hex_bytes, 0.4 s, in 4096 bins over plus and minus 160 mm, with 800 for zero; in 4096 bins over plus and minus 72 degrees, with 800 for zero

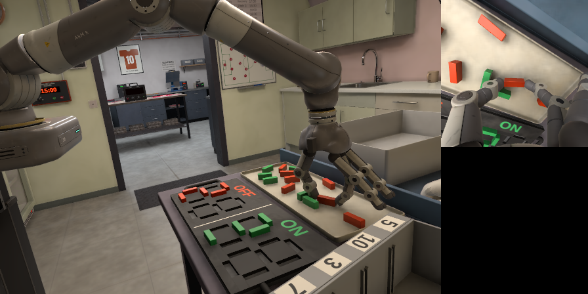R 223 306 641, 2 100 -2, 72 -3 -70, 41, tips 0 -33 176, 30 125 157, 0 31 178, -30 124 157. Camera 337, -3 24 97, 99 11 0

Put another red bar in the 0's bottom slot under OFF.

8008027D6800800800D5680081180180077886B8007DF7FB800781867
